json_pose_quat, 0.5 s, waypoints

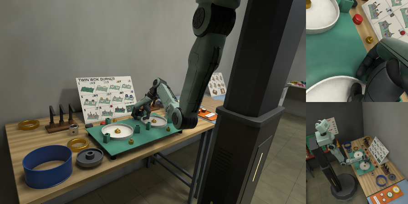R 514 -77 43, -11 -9 -99, 75 64 -14, 6, tips 22 39 128, 23 75 132, 8 53 89, -13 48 80. Base. Camera -289 588 503, 70 -65 -30, -65 -75 10
{"arm": {"position": [0.514, -0.077, 0.043], "rotation": [0.029, -0.417, -0.906, 0.062], "gripper": 0.006, "thumb": [0.022, 0.039, 0.128], "index": [0.023, 0.075, 0.132], "middle": [0.008, 0.053, 0.089], "ring": [-0.013, 0.048, 0.080]}, "base": [0.000, 0.000, 0.000]}

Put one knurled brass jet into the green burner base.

{"arm": {"position": [0.515, -0.077, 0.081], "rotation": [0.029, -0.417, -0.906, 0.063], "thumb": [0.023, 0.038, 0.128], "index": [0.023, 0.074, 0.131]}}
